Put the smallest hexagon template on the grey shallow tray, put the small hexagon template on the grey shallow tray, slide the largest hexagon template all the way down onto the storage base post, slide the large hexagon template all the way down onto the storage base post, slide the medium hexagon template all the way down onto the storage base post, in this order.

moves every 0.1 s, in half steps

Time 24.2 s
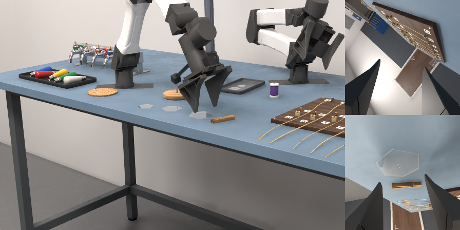C516 R520607636536586464575496566075 L605586680495531405591541509075

hold
R498516500500500502500
R500526502500498504500
R498530502
R498526500
R498520500
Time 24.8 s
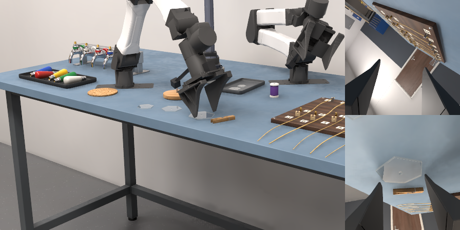C516 R520611636535587465575497566075 L605586680495531405591541509075

R500518500
hold
R498512500500500502486
hold
hold
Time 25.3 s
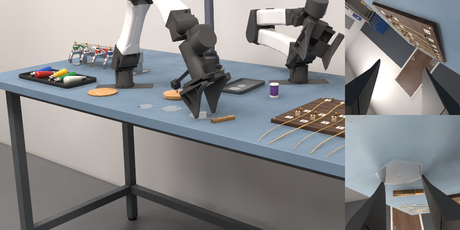C516 R521611636535587465575497566065 L605586680495531405591541509075

hold
hold
R498514500500500502495
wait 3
R498494500
R498472504500500500500
R495448524500494500500
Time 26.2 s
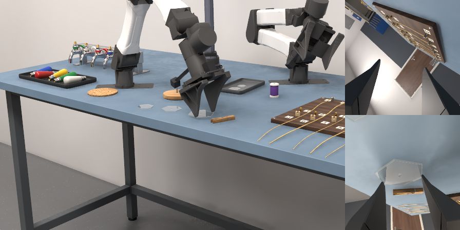C516 R520609637535587466575496566065 L605586680495531405591541509075

R491428550500488500500
R480426575500486498500
R473440597498484498500
R467464613500484500500
R465480621502484500500
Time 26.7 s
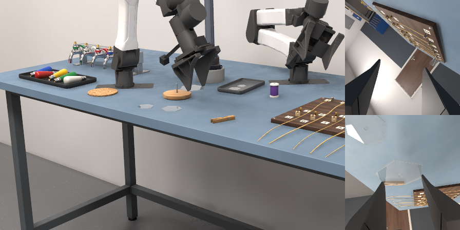C516 R514596658540587470566496575065 L605586680495531405591541509075

R463490621502484500500
R463494621502484500500
R465500613500484500500
R467508605500484500500
R472514585500484500500
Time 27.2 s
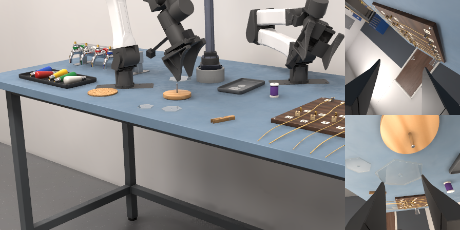C516 R506595685544586475556496583065 L605586680495531405591541509075

R478518567500484500500
R489518542500488500500
R495516524500490500500
R500510510
hold
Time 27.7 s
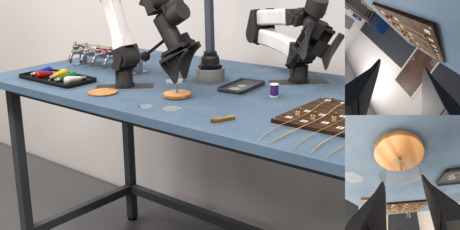C516 R504599692545587479549496587065 L605586680495531405591541509075

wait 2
R504504504502498498500
R506510504
R506516504
R504516500
R502512502
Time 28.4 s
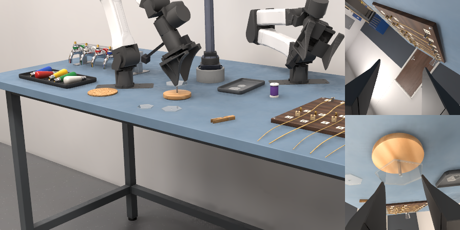C516 R504601693545587479549495587065 L605586680495531405591541509075

hold
hold
hold
R500512500
R500522500500500500500
R500530502
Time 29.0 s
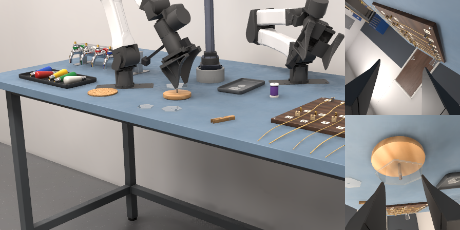C516 R504603693545587479549495587065 L605586680495531405591541509075

R500528500
R502526500
R500522500
hold
hold
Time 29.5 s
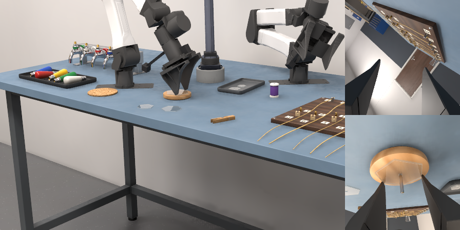C516 R504608692545587479549495587065 L605586680495531405591541509075

R500502500500500500510
R500498500
hold
R500498498
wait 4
R500486498
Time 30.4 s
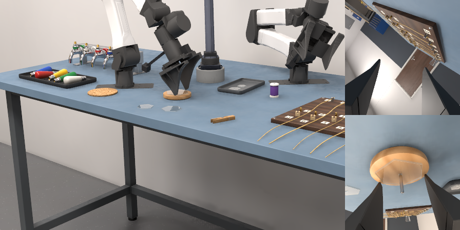C516 R504608692545587479549495587075 L605586680495531405591541509075

R500472494500502500491
R495466468500514500500
R488468440500526500500
R484478416498534500500
R485488406498538500500
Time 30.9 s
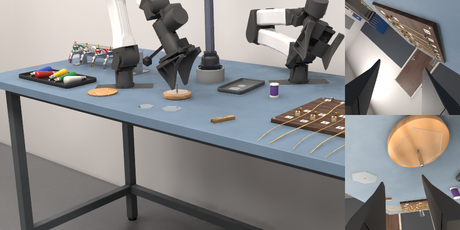C516 R502601680541586471563496577066 L605586680495531405591541509075

R483498404500540500500
R483502404500540500500
R482508409498540500500
R484514420498540500500
R486518434500542502500
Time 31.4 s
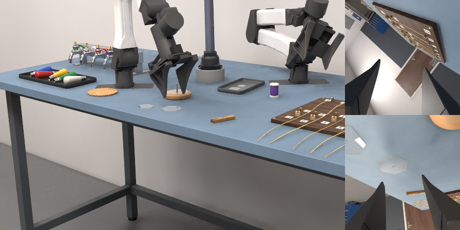C516 R498603659529586459586496552066 L605586680495531405591541509075

R489520452500540502500
R497522474500530500500
R502522492500520500500
R500514498
hold
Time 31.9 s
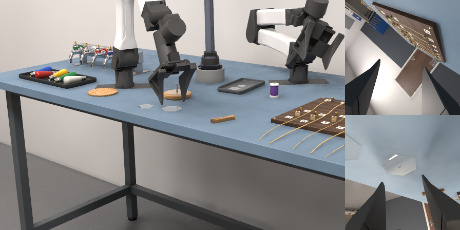C516 R498607655521586454594496535066 L605586680495531405591541509075

hold
R502516502
R504524504
R502526504
R500522500
R500518498500502502500
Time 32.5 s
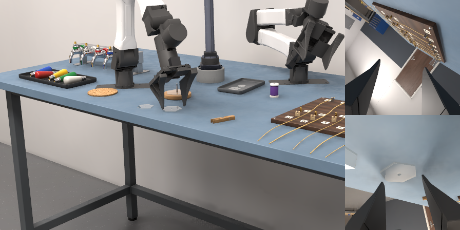C516 R498611655520587455594496535066 L605586680495531405591541509075

R500516502
R498512502
R498510502500500500482
hold
hold
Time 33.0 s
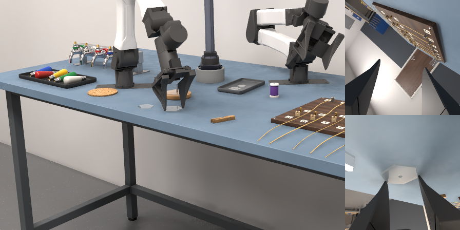C516 R499612655521586454594496535052 L605586680495531405591541509075

hold
hold
R498510504502502502495
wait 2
R498490500
R500470502500500500500
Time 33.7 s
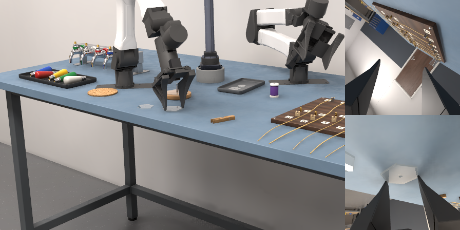C516 R498611655520587454594496534052 L605586680495531405591541509075

R508444514498492498500
R509428530498484498500
R512432558498478498500
R512448584500476500500
R511468598502476500500
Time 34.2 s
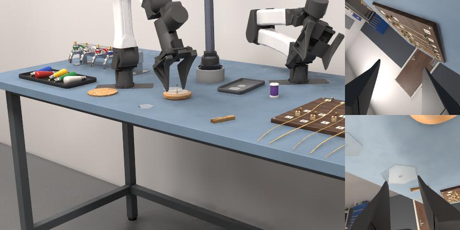C516 R500598666526586457589496546052 L605586680495531405591541509075

R509482602502478500500
R507496598502476500500
R508502590502474500500
R508508570500474500500
R509512552498474500500
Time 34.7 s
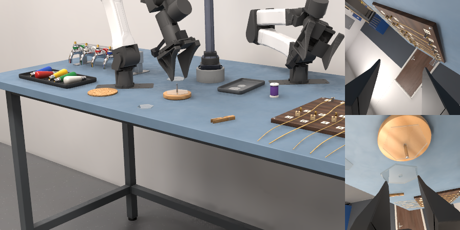C516 R503596687535587464577495563052 L605586680495531405591541509075

R507514534498478498500
R504514518500484498500
hold
R504502504
hold
hold
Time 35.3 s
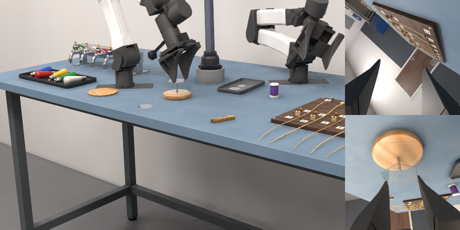C516 R504599692539586468570495571052 L605586680495531405591541509075

R500506500500500500500
R498514498
R500518500500500502500
R502516500
R500510500
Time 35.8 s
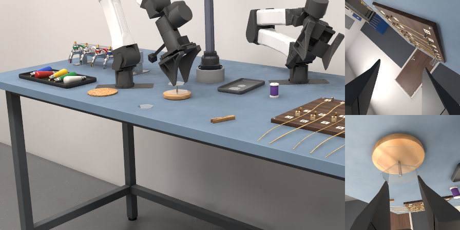C516 R503601692538587467570496571052 L605586680495531405591541509075

hold
R500504500
hold
R500504500
R500512502
R502520502
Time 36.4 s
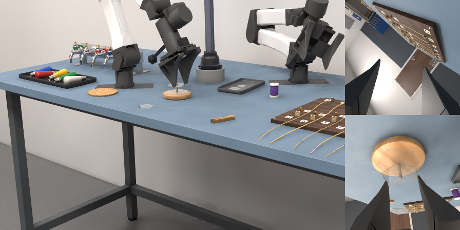C516 R503603692538587468570496571052 L605586680495531405591541509075

R500524500
R500526500
R500524500
R500520500
R500512500
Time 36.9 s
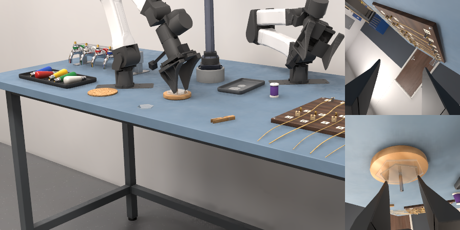C516 R504607692538586467570496571052 L605586680495531405591541509075

hold
hold
R500504500500500500510
R500498498
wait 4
R502498498
hold
hold
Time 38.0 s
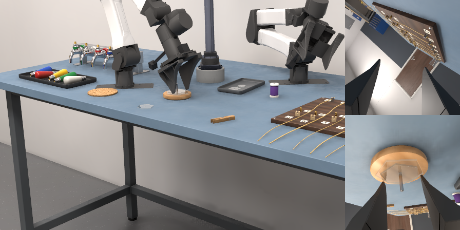C516 R504607692538587468570496571062 L605586680495531405591541509075

R502484498
R498472494500500500495
R477464471500502500500
R453466447500502500500
R434476426500504500500
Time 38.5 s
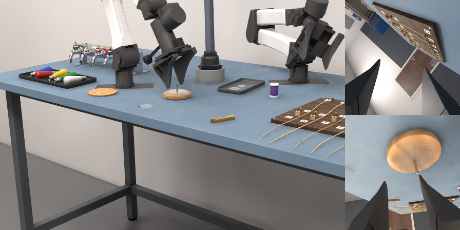C516 R498601685537587467571496570057 L605586680495531405591541509075

R426488416500504498500
R424502412500506498500
R430512420498506500500
R444522436498506500500
R455526451500506500500
